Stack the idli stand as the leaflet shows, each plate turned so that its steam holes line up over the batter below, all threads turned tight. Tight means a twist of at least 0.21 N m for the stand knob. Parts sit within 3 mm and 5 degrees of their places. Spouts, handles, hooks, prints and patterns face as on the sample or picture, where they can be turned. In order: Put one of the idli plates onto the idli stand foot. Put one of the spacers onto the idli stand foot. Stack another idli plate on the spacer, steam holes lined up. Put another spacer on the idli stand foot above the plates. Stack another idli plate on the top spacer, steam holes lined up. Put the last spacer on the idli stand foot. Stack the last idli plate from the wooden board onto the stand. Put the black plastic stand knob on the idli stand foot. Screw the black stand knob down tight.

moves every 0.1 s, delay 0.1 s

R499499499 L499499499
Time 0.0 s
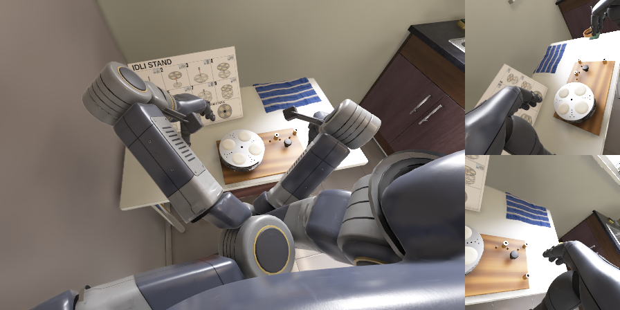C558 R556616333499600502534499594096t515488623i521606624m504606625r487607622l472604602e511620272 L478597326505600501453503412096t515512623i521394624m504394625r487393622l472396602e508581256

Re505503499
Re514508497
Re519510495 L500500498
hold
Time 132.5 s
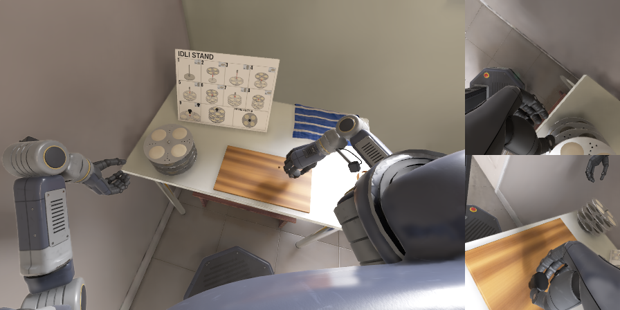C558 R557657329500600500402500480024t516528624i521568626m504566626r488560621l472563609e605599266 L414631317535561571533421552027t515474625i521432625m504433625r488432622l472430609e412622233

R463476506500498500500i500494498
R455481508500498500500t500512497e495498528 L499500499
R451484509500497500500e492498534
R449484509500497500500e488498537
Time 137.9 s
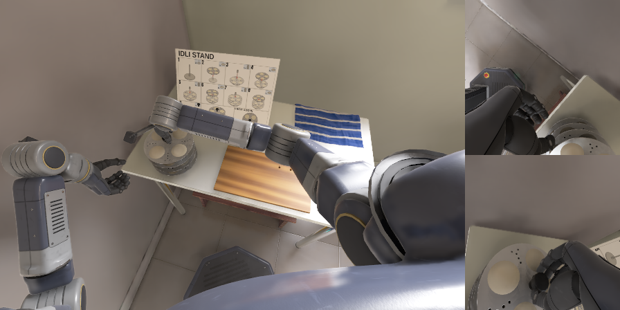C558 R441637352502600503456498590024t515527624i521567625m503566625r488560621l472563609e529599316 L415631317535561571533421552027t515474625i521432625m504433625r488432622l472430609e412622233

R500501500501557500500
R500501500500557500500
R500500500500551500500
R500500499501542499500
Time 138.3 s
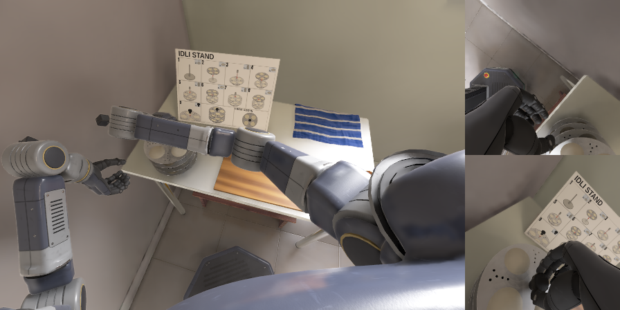C558 R440637352504600500534498594024t514527624i521566625m504566625r488560621l472563609e506593309 L415631317535561571533421552027t515474625i521432625m504433625r488432622l472430609e412622233

R501500499501528499500t503514497
R501500498500512500500
hold
hold
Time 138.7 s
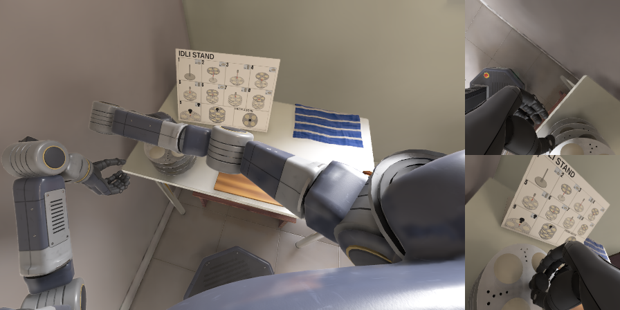C558 R441637352504600500556498583024t515528624i521567625m504566625r488560621l472563609e498588306 L415631317535561571533421552027t515474625i521432625m504433625r488432622l472430609e413622233

Rt502512497
R501500499500503500500t501506499i500497500m500496499
R501500499500502501500t500499500i500501500m500501500
R501500499500489501500t500498500i500502500m500502500r500502500l500502500e514507508
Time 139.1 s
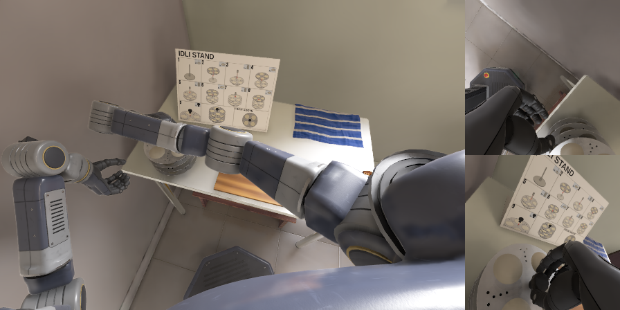C558 R440637352504600500558498581025t515527624i521568626m504567626r488560621l472563609e498587306 L415631317535561571533421552027t515474625i521432625m504433625r488432622l472430609e413622233

R501500498499473501500t500497500i500503500m500502500r500504500l500504500
R502500498499458501500t500496500i500503500m500503500r500505500l500505500
R502500498499449501500t500495500i500504500m500504500r500510500l500509500e553524517
R503499498498446501500i500502500l500508500
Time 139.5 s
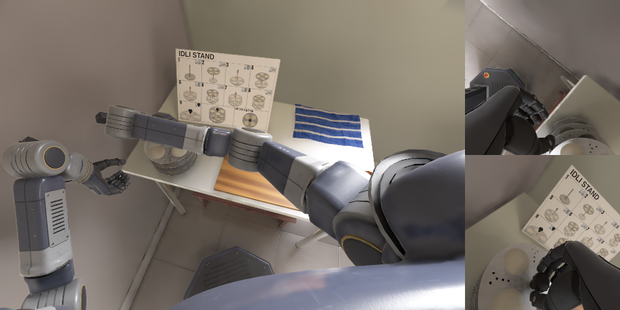C558 R440637352503600500505500600034t515523624i521572626m504571626r488566621l472569609e516596312 L415631317535561571533421552027t515474625i521432625m504433625r488432622l472430609e413622233

R502499498498445501500t500498500m500501500r500506500
R502499499499446501500e545507509
R503499499500447501500
R503498500499450502500
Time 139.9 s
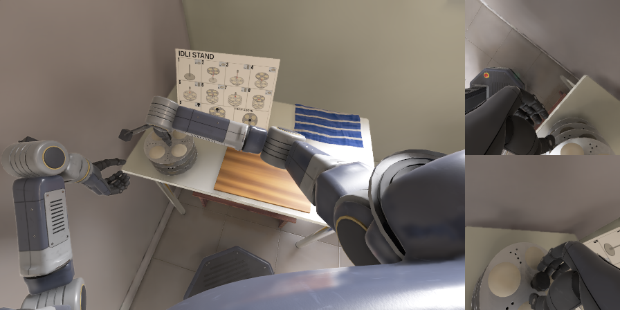C558 R441637351502600500431501572037t515521624i521573626m504572626r488572621l472574609e534600316 L415631317535561571533421552027t515474625i521432625m504433625r488432622l472430609e412622233

R502498500499454502500
R502498501500456501500
R502500501500456500500e496481512
R501499501499456500500
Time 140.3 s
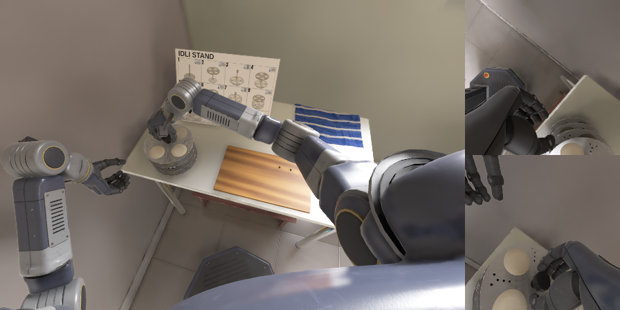C558 R442637351501600500401501512037t515521624i521573626m504572626r488572621l472575609e538596320 L415631317535561571533421552027t515474625i521432625m504433625r488432622l472430609e412622233

R501498501499459500500
R501498499500464501500t500505500i500496500m500496500r500497500l500496500
R501498499500476501500t500506500i500494500m500494500r500496500l500495500
R501499499500489500500t500506500r500496500l500495500
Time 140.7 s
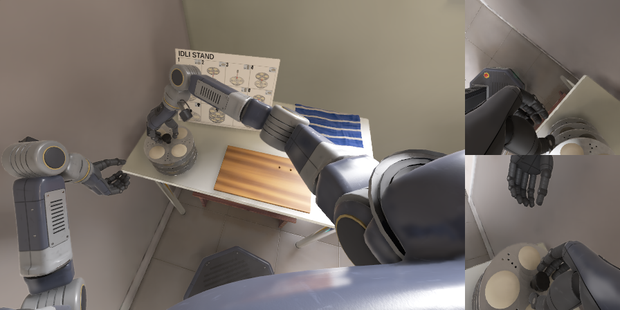C558 R442637352500600500407500462030t515524625i521569626m504569626r488570621l472571609e529589322 L415631317535561571533421552027t515474625i521432625m504433625r488432622l472430609e413622233

R501500499500508500500t500505500i500494500r500496500l501495500
R501500499501526500500t500501499i500498499r500494500l501494500e523512499
R502500498501539500500t501507498i499497499m501497499r500494500e526521494
R501500498500545500500t502511497i499495498m501496498l500497500e516532482
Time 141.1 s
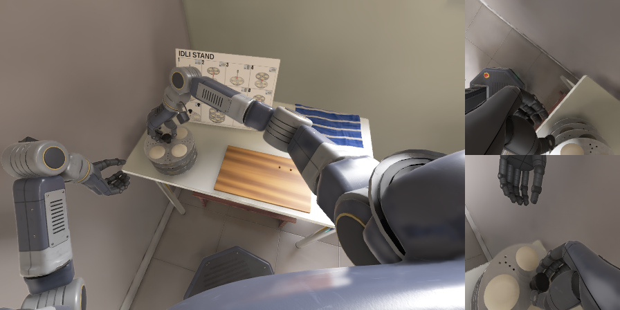C558 R441637351501600501400501493026t514527624i522567625m504568626r488564621l473565609e535593321 L415631317535561571533421552027t515474625i521432625m504433625r488432622l472430609e413622233

R500499499500548501500t502512497i499493498m500495498e502536475
R500499500500549501500t502512497m500494498
R500499500501549500500i499492498
R500499500501551500500
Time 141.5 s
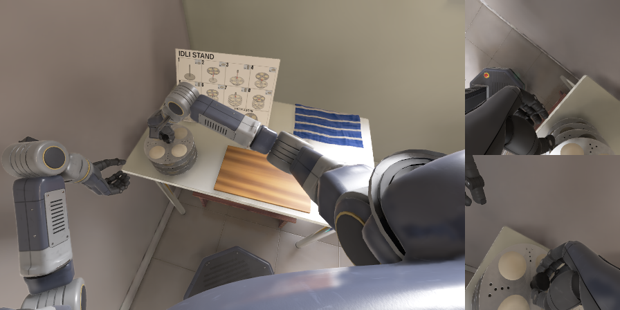C558 R441637351500600500420500560024t515528624i521567625m504568626r488562621l473564609e535605313 L415631317535561571533421552027t515474625i521432625m504433625r488432622l472430609e413622233

R500499500500553500500
R501499501500555500500
R501499501501555500500
R501499501501556500500t501511497i500493498e451479494
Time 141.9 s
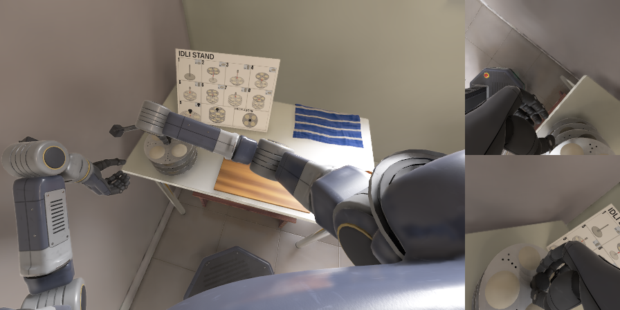C558 R441637352500600500488500599024t515528624i521567625m504568626r488562621l473564609e520604308 L415631317535561571533421552027t515474625i521432625m504433625r488432622l472430609e413622233

R501499501500553500500t500506499i500496499m500497499
R502499500500545500500t500502500i500499500m500499500
R502499499501534500500t500499500i500501500m500501500r500501500l500501500
R502499499501518500500t500498500i500503500m500503500r500503500l500503500
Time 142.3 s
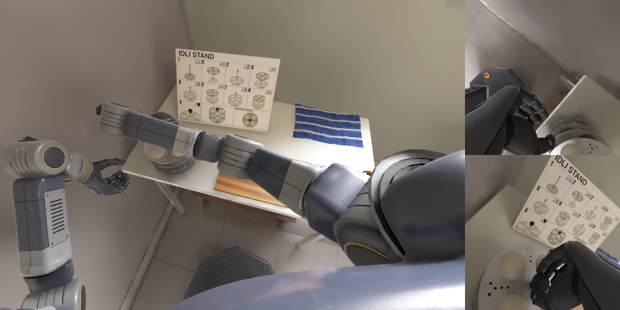C558 R441637352500600500553500585026t515527624i522568625m504569626r488562621l473564609e501593304 L415631317535561571533421552027t515474625i521432625m504433625r488432622l472430609e413622233

Rt500497500i499504500m500504500r500504500l500504500
Rt500497500r500504500l500504500
Rt500497500r500505500l500505500
R501499500500495500500i500501500r500507500l500507500
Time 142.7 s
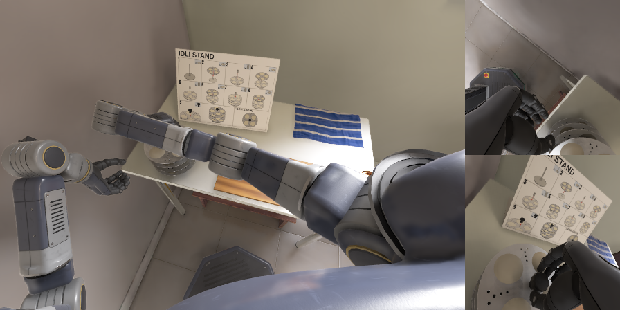C558 R441637352500600500557500582033t515524624i521572625m504573626r488567621l473569609e500592304 L415630317535561571533421552027t515474625i521432625m504433625r488432622l472430609e412622233

R501499499500483500500t500498500l500506500
R502500499500469500500m500500499
R502500498500456500500e543523512
R502499498499449500500
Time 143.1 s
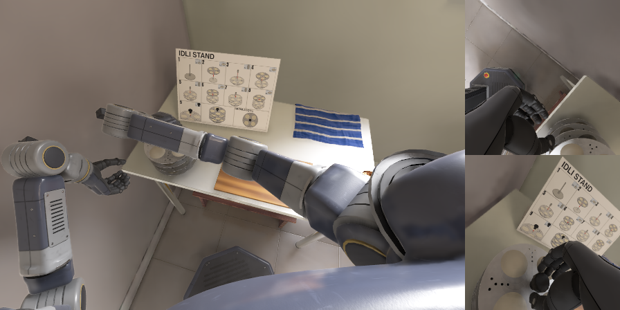C558 R441637352500600500517500599035t515522624i521572625m504572625r488573621l472575609e512600308 L415631317535561571533421552027t515474625i521432625m504433625r488432622l472430609e413622233

R502500498499446500500
R502500498500446500500
R502499498500446500500e538506508
R502499499500447500500
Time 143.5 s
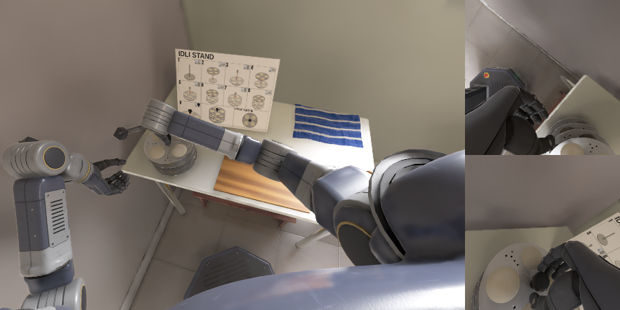C558 R441638351501600500440501580035t515522624i521572625m504573625r488573621l472575609e530606311 L415631317535561571533421552027t515474625i521432625m504433625r488432622l472430609e413622233

R502499501500449501500
R502499500499451501500
R502499501499453500500
R502499501499453500500e490476517
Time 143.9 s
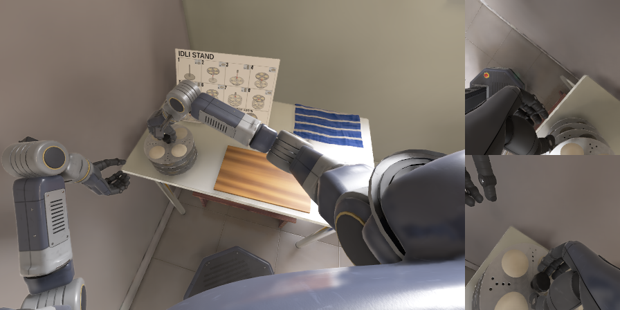C558 R441637351501600500402501519035t515522624i521572625m504573625r488573621l472575609e535601315 L415631317535561571533421552027t515474625i521432625m504433625r488432622l472430609e412622233

R501499500499456500500
R502498500500462501500i500499500l500499500
R501498499500472501500t500505500i500495500m500496500r500496500l500495500
R501499499500485501500
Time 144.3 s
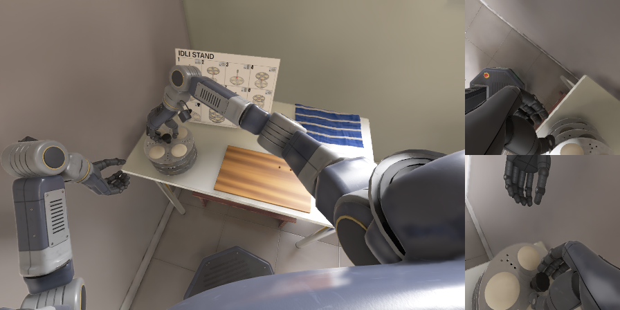C558 R442637352500600500407500464033t515523624i521571625m504572625r488572621l472573609e527592320 L415630317535561571533421552027t515474625i521432625m504433625r488432622l472430609e413622233

R501499499500503500500i500495500m500496500r500496500l500495500
R501500499500521499500t500503500i500495500m500496500r500496500l500495500e516511497
R501500498500536500500t500499500i501500500m500496500r500496500l500495500e521524490
R500500498501546500500t501500500i500499500m501500500r500495500l500496500e513538475
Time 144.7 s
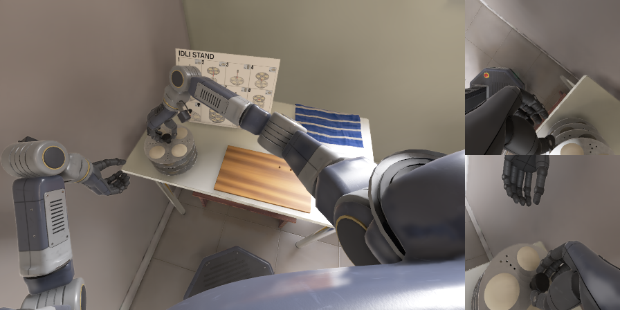C558 R441637351501600500401501488027t514525624i521567626m504568625r488566621l472566609e532597318 L415631317535561571533421552027t515474625i521432625m504433625r488432622l472430609e413622233

R501500499501551500500t501506499i500496499m501499500r500496500e502538469
R501499500500552500500t501512497i499493498m500497498
R501499501500552500500t501514497i499492498
R501499501501552500500m500495498
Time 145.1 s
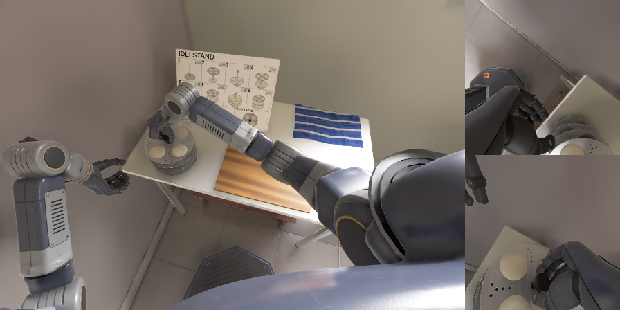C558 R441638351501600499420501560024t515528624i521566625m504569625r488562621l472564609e531609308 L415631317535561571533421552027t515474625i521432625m504433625r488432622l472430609e413622233

R501499501501553500500i500491498m500494499r500499500l500499500
R501499502501555500500
R500499502501556500500
R501499501501555500500
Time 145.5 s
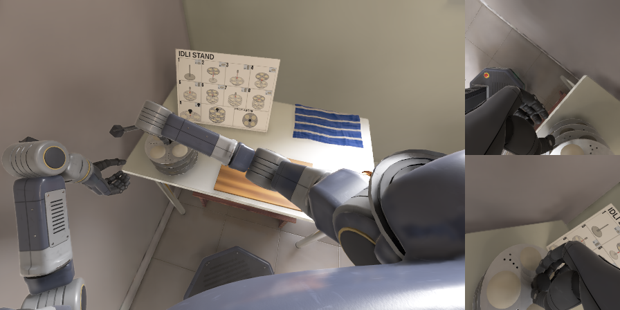C558 R441638352500600500489500599024t515529624i522565626m504569626r488561621l472563609e517607304 L415631317535561571533421552027t515474625i521432625m504433625r488432622l472430609e413622233

R501499500501553500500t501508498i499495499m500496499
R501499500500545500500t500502500i500499500m500499500
R502499499500533500500t500499500i500501500m500501500r500501500l500501500
R502499498500518500500t500498500i500502500m500502500r500503500l500503500
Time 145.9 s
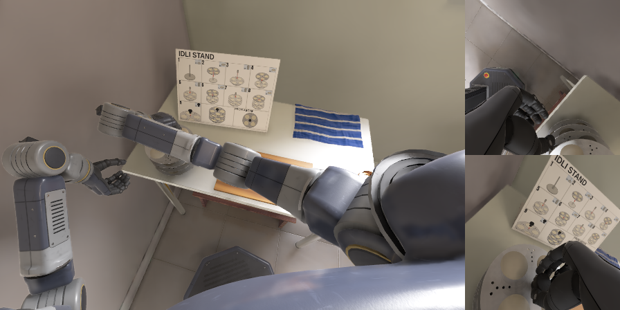C558 R441637352501600500552500585026t515528624i522567626m504570626r488562621l472563609e500595301 L415631317535561571533421552027t515474625i521432625m504433625r488432622l472430609e413622233

Rt500496500i500503500m500503500r500505500l500505500
Rt500494500i500505499m500504499r500507500l500507500
Ri499504499r500508500l500509500
Ri499503499m500500499
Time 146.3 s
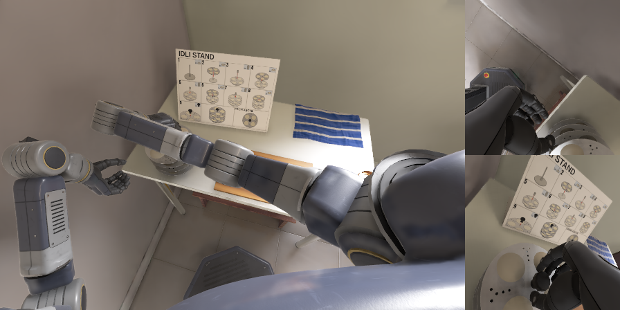C558 R441637352501600500557500582036t514523624i522572625m504575625r488569621l472571609e498594300 L415631317535561571533421552027t515474625i521432625m504433625r488432622l472430609e413622233

R501499500500495501500i499501500m500498500
R501499500500483501500i500499500e519514507
R502500499500469500500r500501500
R503500499500456500500
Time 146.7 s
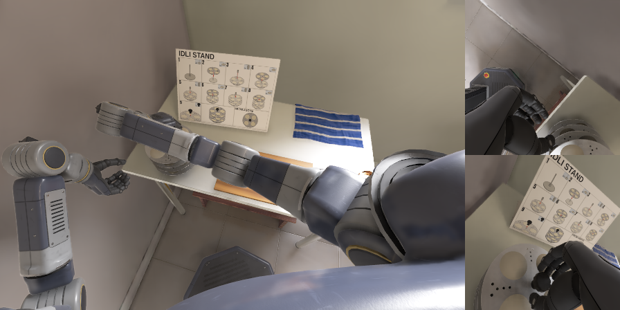C558 R441637352500600500535500594036t514522624i521572625m504573625r488572621l472575609e506600303 L415631317535561571533421552027t515474625i521432625m504433625r488432622l472430609e413622233

R503499498500449500500
R503499498500446500500e546521506
R503499498500446500500
R503500498500446500500
